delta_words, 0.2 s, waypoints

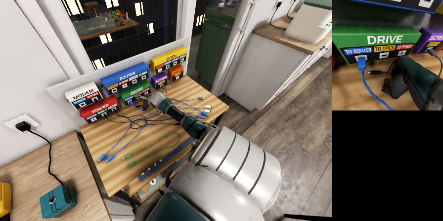R -146 674 560, -44 90 -3, -3 1 100, 7, tips 17 31 106, 18 62 107, 7 43 73, -10 40 66, -21 39 59. Base. Head -52 52. Camera 672, 0 79 62, 100 0 0

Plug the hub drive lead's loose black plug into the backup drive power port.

R left 4 down 2 tipaway 0 open 1t500500501i499503501m500500501r499500501l500500501 B500500500
